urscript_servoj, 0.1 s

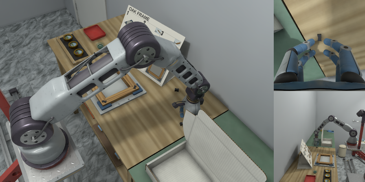R joints 10 55 87 0 38 -82, 846 -112 874, -1 0 -100, 32 95 0, 23, tips 19 -19 146, 18 19 147, -18 19 147, -18 -20 146. Torso joints 511. Base. Camera 276 -562 1884, 34 55 -76, 85 -52 1
servoj([0.1800, 0.9651, 1.5216, 0.0063, 0.6611, -1.4263])
rq_move(209)
set_thumb([0.019, -0.019, 0.146])
set_index([0.018, 0.019, 0.147])
set_middle([-0.018, 0.019, 0.147])
set_ring([-0.018, -0.020, 0.146])
set_torso([0.511])
set_base([0.000, 0.000, 0.0000])

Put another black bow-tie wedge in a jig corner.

servoj([0.1795, 0.9692, 1.5216, 0.0055, 0.6564, -1.4245])
set_index([0.018, 0.020, 0.147])
set_middle([-0.018, 0.020, 0.146])
